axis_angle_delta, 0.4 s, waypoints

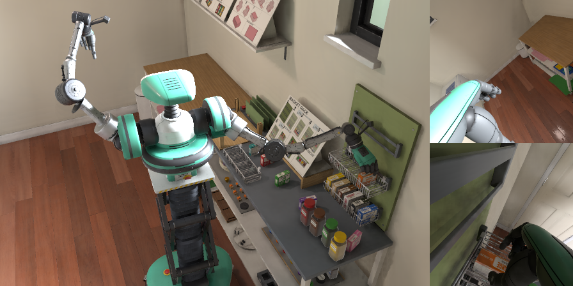R -375 -791 353, 3 -29 -96, -100 -9 0, 27, tips 15 18 125, 15 76 125, 6 43 74, -10 40 66, -21 38 58. L 393 267 793, 0 0 -100, -100 0 0, 96, tips 15 12 123, 21 -106 124, 4 -106 125, -13 -107 122, -28 -104 102. Base. Camera -1457 252 1543, 77 -23 -60, -32 -95 -4

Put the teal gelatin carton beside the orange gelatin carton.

right position: 0.0 1.0 6.3; rotation: 0.12 0.04 0.99 4.4; gripper: 2.7; thumb: 0.0 -0.1 0.0; index: 0.0 0.1 0.0; middle: 0.0 0.0 0.0; ring: 0.0 0.0 -0.1; little: 0.0 0.0 0.1
left position: 0.0 0.0 0.0
base: 0.0 0.0 0.0
